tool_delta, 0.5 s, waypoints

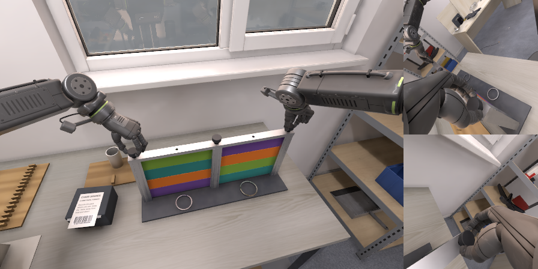R 289 405 500, 0 100 0, 77 0 63, 22, tips 12 22 104, 20 57 105, 5 57 105, -9 36 47, -18 35 42. L -198 404 385, -1 100 0, -99 -1 13, 22, tips 14 -22 104, 20 -56 105, 5 -57 105, -9 -36 47, -18 -35 42. Base. Head -1 41. Camera 665, 0 66 75, 100 0 0

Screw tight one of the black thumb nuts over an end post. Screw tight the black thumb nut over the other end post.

R501500498500499418505t500497500i500502500m500502500r500500500l501499501 L498500500499501417505t501503500i500497500m500497500r500500500l500500501 B500500500 E499500
